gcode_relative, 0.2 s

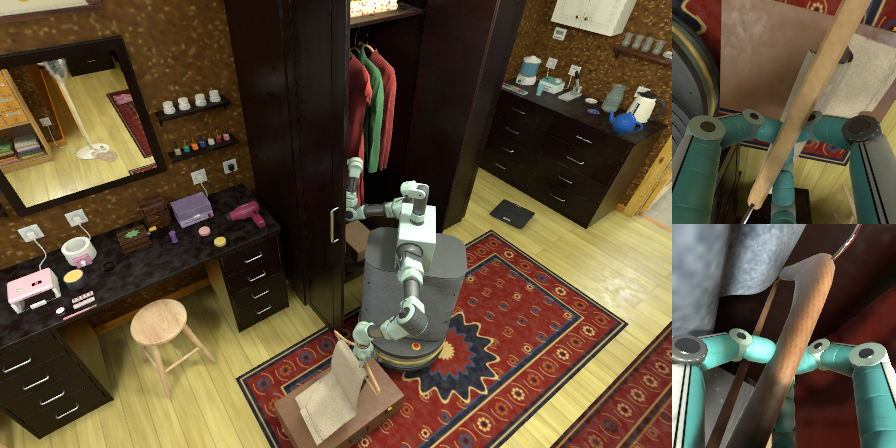R 561 -490 983, 77 -54 -33, -58 -82 -2, 7, tips 0 -16 132, 3 8 129, -8 5 131. L 195 525 577, -5 -2 -100, 4 100 -2, 0, tips 0 5 133, 5 -4 133, -5 -4 132. Camera 149 1477 2275, 14 -73 -67, -98 -18 0

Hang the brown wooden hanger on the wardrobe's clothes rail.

T1 G91 G1 X0.0 Y0.8 Z18.3 A0.0 B0.0 C0.0 S0.0
T2 G91 G1 X0.5 Y0.5 Z18.4 A0.0 B0.0 C0.0 S20.6
